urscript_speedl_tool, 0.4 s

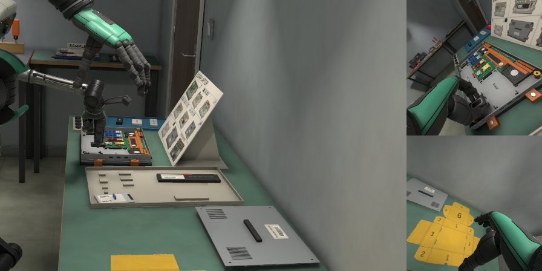R -149 215 1038, 0 100 0, 100 0 -6, 96, tips 15 -12 123, 21 106 124, 4 106 125, -13 107 122, -28 104 102. L -303 585 1879, -1 100 4, 15 4 -99, 19, tips 15 -30 124, 24 -64 126, 7 -64 125, -10 -42 56, -22 -42 51. Base. Camera 658, 2 27 96, 100 -8 0

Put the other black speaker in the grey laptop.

speedl(in_tool([0.000, 0.000, 0.000, 0.00, 0.00, 0.00]), a=5) # right
rq_move(0) # right
set_thumb([0.000, 0.000, 0.000]) # right
set_index([0.000, 0.000, 0.000]) # right
set_middle([0.000, 0.000, 0.000]) # right
set_ring([0.000, 0.000, 0.000]) # right
set_little([0.000, 0.000, 0.000]) # right
speedl(in_tool([-0.018, -0.018, 0.033, 0.02, 0.01, -0.06]), a=5) # left
rq_move(244) # left
set_thumb([0.000, 0.000, 0.000]) # left
set_index([0.000, 0.000, 0.000]) # left
set_middle([0.000, 0.000, 0.000]) # left
set_ring([0.000, 0.000, 0.000]) # left
set_little([0.000, 0.000, 0.000]) # left
set_base([0.000, 0.000, 0.000])
